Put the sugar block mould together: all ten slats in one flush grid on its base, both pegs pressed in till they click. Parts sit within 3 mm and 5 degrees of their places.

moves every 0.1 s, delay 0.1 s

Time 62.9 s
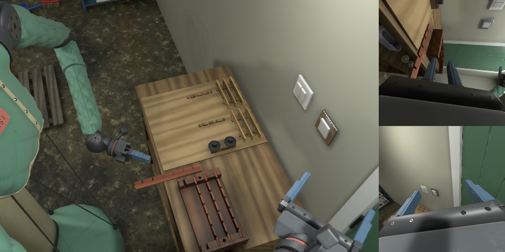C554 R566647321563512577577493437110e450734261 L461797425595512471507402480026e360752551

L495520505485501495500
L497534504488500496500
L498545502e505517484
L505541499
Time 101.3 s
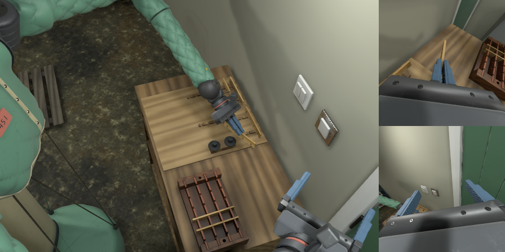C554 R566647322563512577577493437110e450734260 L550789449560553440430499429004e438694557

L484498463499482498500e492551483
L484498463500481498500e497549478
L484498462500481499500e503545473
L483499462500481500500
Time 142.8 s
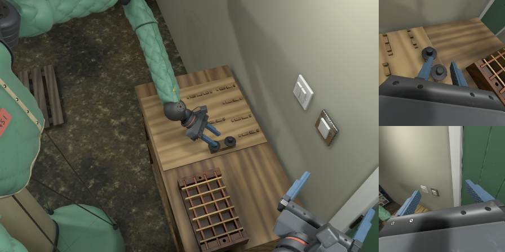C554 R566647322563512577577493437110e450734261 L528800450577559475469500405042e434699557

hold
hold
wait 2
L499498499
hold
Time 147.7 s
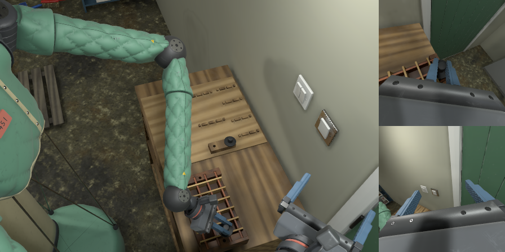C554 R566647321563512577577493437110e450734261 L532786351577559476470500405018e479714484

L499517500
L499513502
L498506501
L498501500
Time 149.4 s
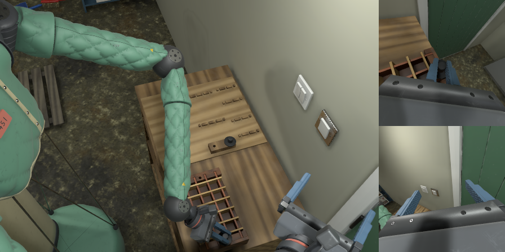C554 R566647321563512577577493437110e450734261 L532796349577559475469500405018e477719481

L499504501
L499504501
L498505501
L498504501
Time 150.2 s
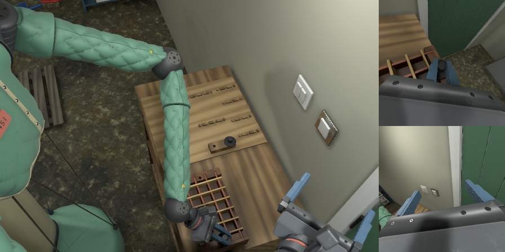C554 R566647321563512577577493437110e450734261 L532799349577559475469500405018e476721480

L498504501e502500493
L498508501
L498511501
L498513501
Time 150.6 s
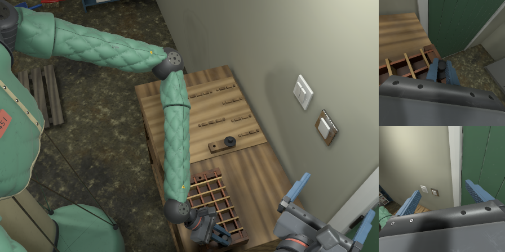C554 R566647321563512577577493437110e450734261 L532800349577558475469500405018e477721480

L499513501
L499511501
hold
L498510501
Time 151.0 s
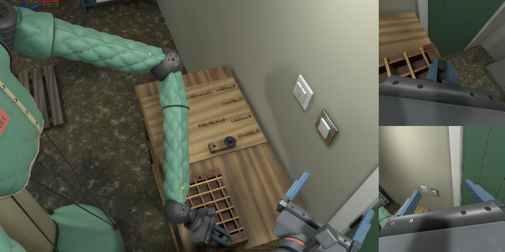C554 R566647321563512577577493437110e450734261 L532801349578558475470500405018e476722479

L498506501
L498502501
L498500501
L498498501
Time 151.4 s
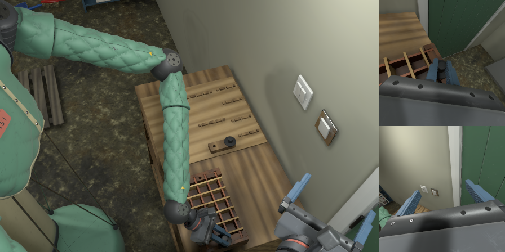C554 R567647321563512577577493437110e450734261 L532801349578558475470500405018e476722480

L498497501
hold
L498497500501500501500
hold
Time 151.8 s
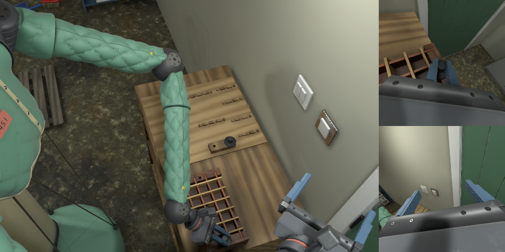C554 R566647321563512577577493437110e450734261 L532801349577558475469500405018e476722480

L498497501500500500523
hold
hold
hold
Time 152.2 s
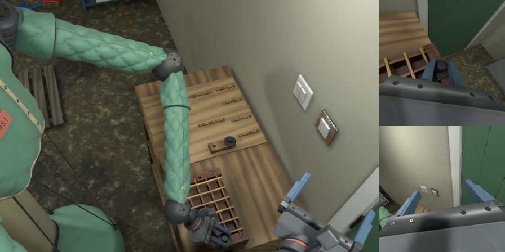C554 R566647321563512577577493437110e450734261 L532801349577558475469500405041e476722480

L499498501
L499490501
L499480502
L500470509
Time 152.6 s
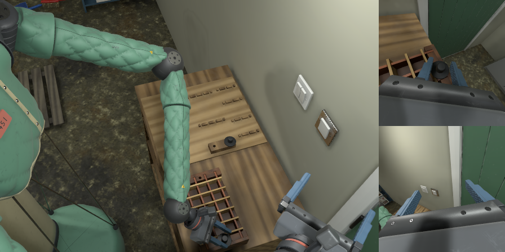C554 R566647321563512577577493437110e450734261 L532798349577559475470500405041e477721480

L501465519
L502475534
L503491546
L504499552
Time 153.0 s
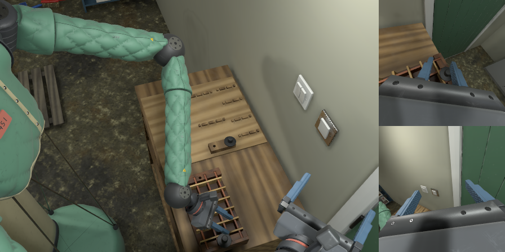C554 R566647321563512577577493437110e450734261 L533787362577559475470500405041e476713494

L505500554e488488541
L504500551e488487537
L504500552
L504499551
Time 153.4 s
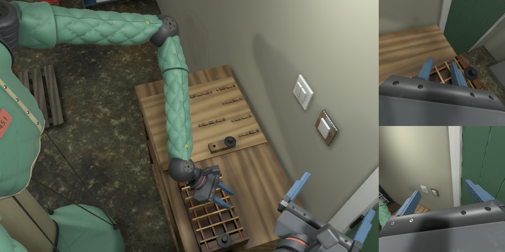C554 R566647321563512577577493437110e450734261 L536788384577559475469500405041e470707513

L505500553
L504500553
L504500553
L504500552
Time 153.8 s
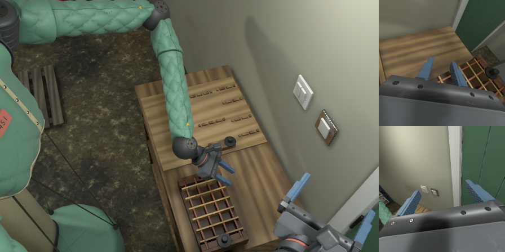C554 R566647321563512577577493437110e450734260 L539788407577559475469500405041e461703530

L504500552e481487529
L504500552e481486528
L504500551e480488526
L505499552e478491525
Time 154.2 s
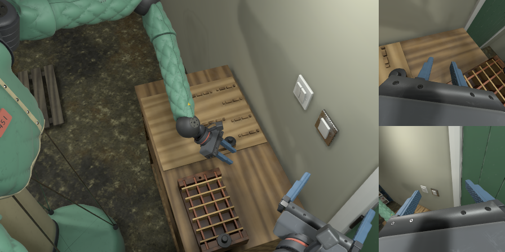C554 R566647321563512577577493437110e450734260 L541789426577559475469500405041e454698541

L505499552e478490524
L504503551e480492520
L504506546500500499500e483496515
L502516533
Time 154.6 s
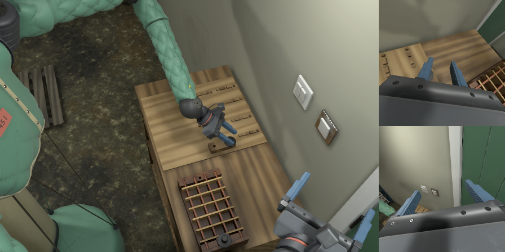C554 R566647322563512577577493437110e450734260 L543790448577558475469500405041e443693553

L500523518
L500521506
L500513501
L499506499
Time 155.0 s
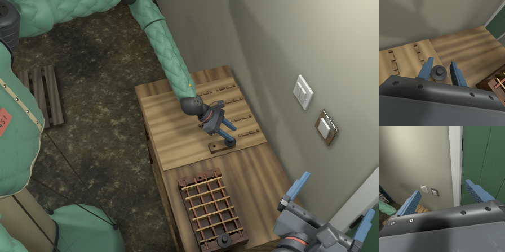C554 R566647322563512577577493437110e450734261 L544799455578558475469500405041e439698555

L498501499
hold
hold
hold
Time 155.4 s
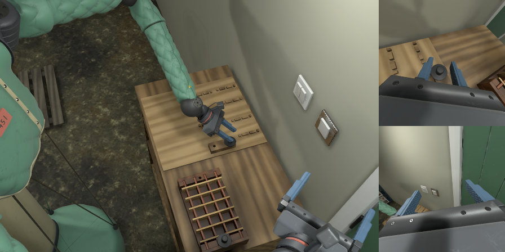C554 R566647322563512577577493437110e450734261 L544800455578558475469500405041e439698555

hold
L500499499
hold
L499499499
hold
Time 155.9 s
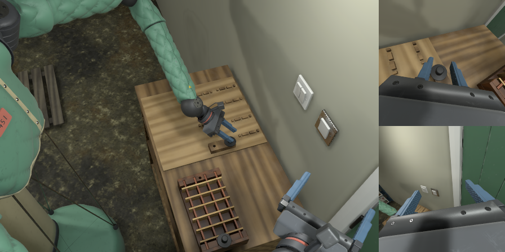C554 R566647322563512577577493437110e450734261 L544800455578558475469500405041e439698554

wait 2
L499503500
L499509500
L499514499
L499514499
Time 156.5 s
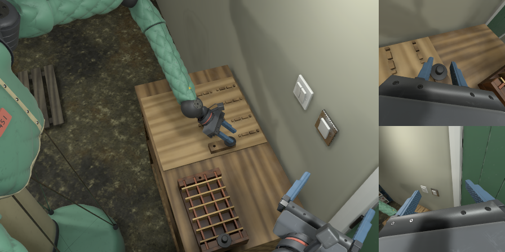C554 R566647322563512577577493437110e450734260 L544802455578558475469500405041e439700554

L499510499
L499507500
hold
hold
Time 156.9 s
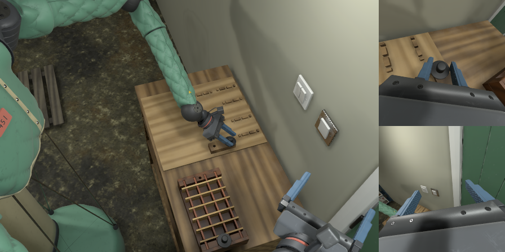C554 R566647322563512577577493437110e450734261 L544807455578558475469500405041e439703552

hold
L499499500500500500460
L499499500500500500460
L499498499500500500460
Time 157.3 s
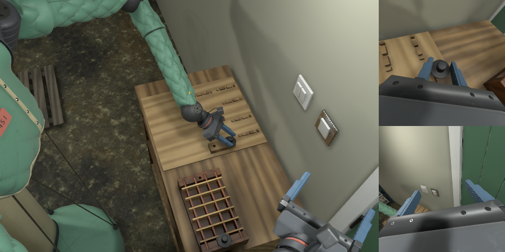C554 R566647322563512577577493437110e450734260 L544807455578558475470500405040e439704552

L499498499500500500460
hold
hold
L499493500
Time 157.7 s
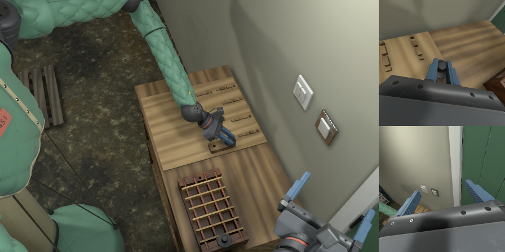C554 R566647322563512577577493437110e450734260 L544807455578558475470500405019e439703552

L499483500
L498470499
L496457497
L491453489e508472504
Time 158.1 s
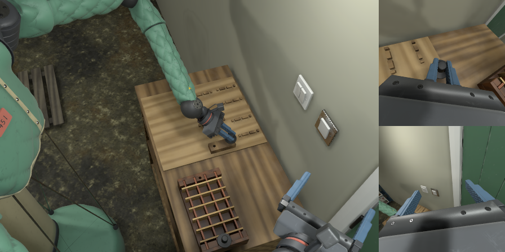C554 R566647322563512577577493437110e450734260 L544799454578558475470500405018e439699554

L483458475
L476472464
L470486458
L468495454
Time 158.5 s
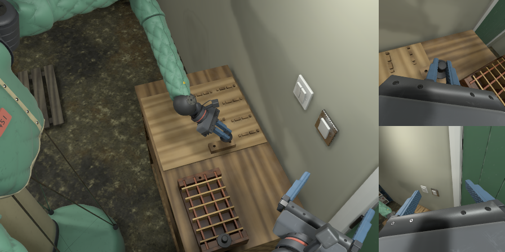C554 R566647322563512577577493437110e450734260 L536784443577558475470500405018e441691555

L468499454
L468499455
L468499455e520517476
L469502456e520519474
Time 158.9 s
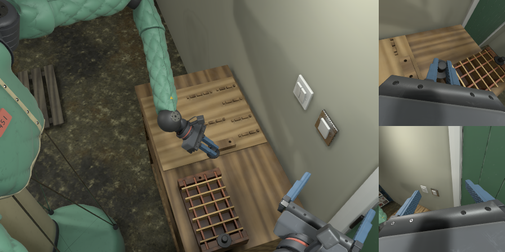C554 R566647322563512577577493437110e450734261 L520784421577558475470500405018e448699546

L473506462e517521474
L480513473e512520478
L489520486
L496521496
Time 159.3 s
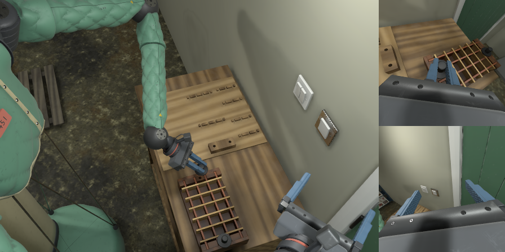C554 R566647321563512577577493437110e450734261 L512789409578558476470500405018e452708538

L498517500
L499509502
L498503501
hold
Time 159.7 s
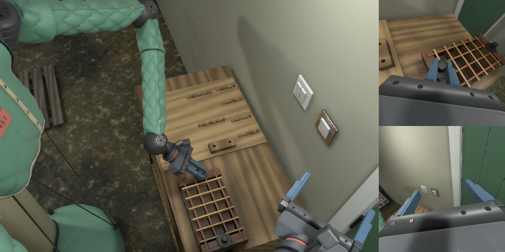C554 R566647321563512577577493437110e450734261 L512795409578558475470500405018e452711536

hold
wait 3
L499499502
hold
hold
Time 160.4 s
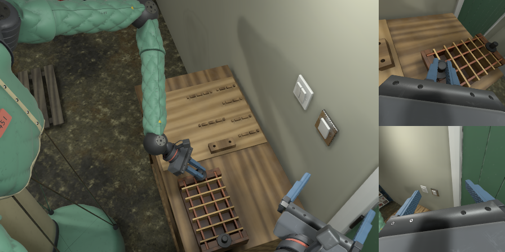C554 R566647321563512577577493437110e450734261 L512795409578558475470500405018e452711537

hold
L499500501
L499502501
L498503501
L499503501
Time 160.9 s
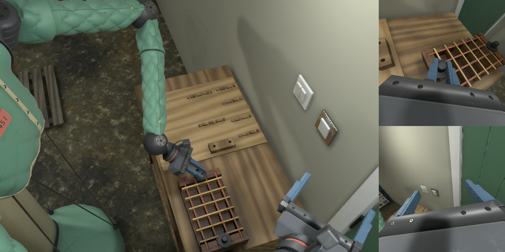C554 R566647321563512577577493437110e450734261 L512796409577558475470500405018e452711536

L499504501
L499504501
L498505500
L499505500
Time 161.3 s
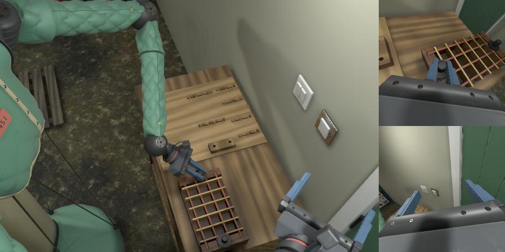C554 R566647321563512577577493437110e450734261 L512798410578558475470500405018e451712536

hold
hold
hold
L498506501
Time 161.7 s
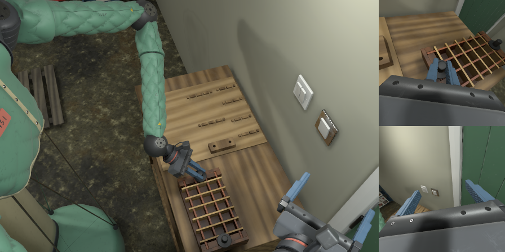C554 R566647321563512577577493437110e450734261 L512798410578558475470500405018e451713536

L498510501
L498513501
L498512500
L498514500
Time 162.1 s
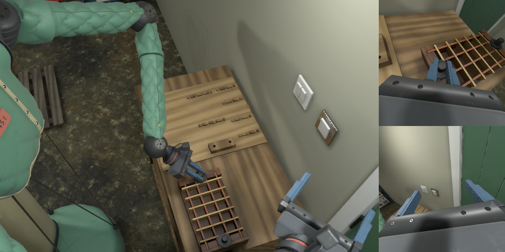C554 R566647321563512577577493437110e450734261 L512800410579557475470501405018e451715535

L499514501
L499511501
L498510501
L498506501
L498502501
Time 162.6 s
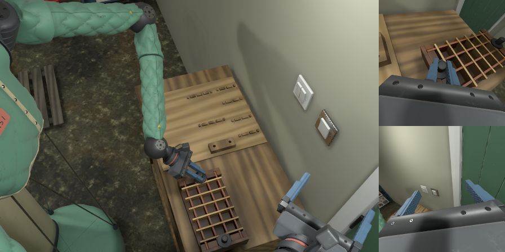C554 R566647321563512577577493437110e450734261 L512801410578557475470500405019e450715535

L498499500
L498497500
hold
L498497500500500501500
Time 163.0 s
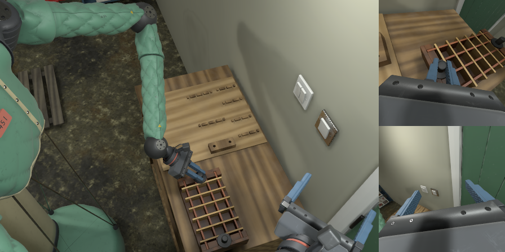C554 R567647321563512577577493437110e450734261 L512801410578557475470500405018e450715535

hold
hold
hold
L499497501500500501523
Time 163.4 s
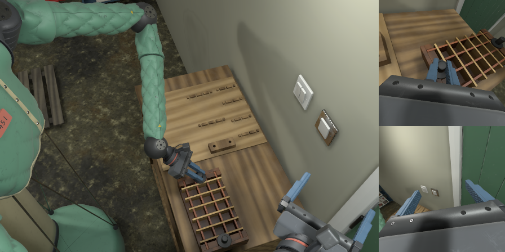C554 R566647321563512577577493437110e450734260 L512801409578558475470500405018e450715535

hold
hold
hold
L498496501
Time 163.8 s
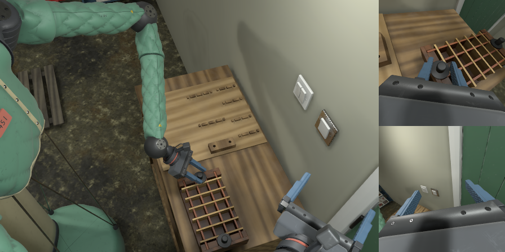C554 R566647321563512577577493437110e450734260 L512801409578558475470500405041e451714535

L499486501e506491499
L497473501e506484503
L493461502e504479508
L486455505
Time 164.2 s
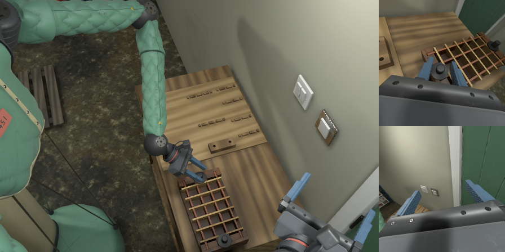C554 R566647321563512577577493437110e450734261 L512795410577558475470500405041e452711537

L476456507
L470464509
L470471510
L476479508
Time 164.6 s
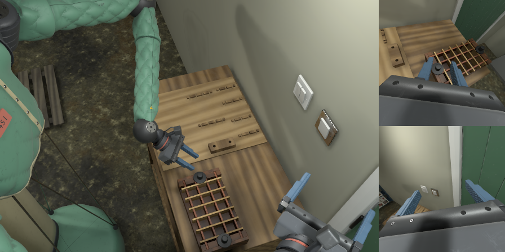C554 R566647321563512577577493437110e450734260 L503777412577558475470500405041e449703544

L483485506
L490492503
hold
hold
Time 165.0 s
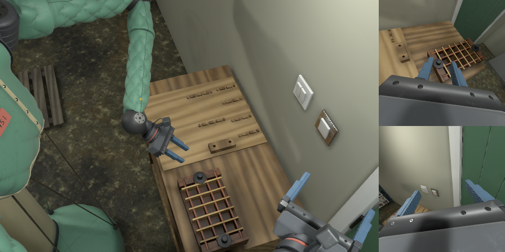C554 R566647321563512577577493437110e450734261 L495771415577558475470500405041e445701548

L499499500
hold
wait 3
L498499500
hold
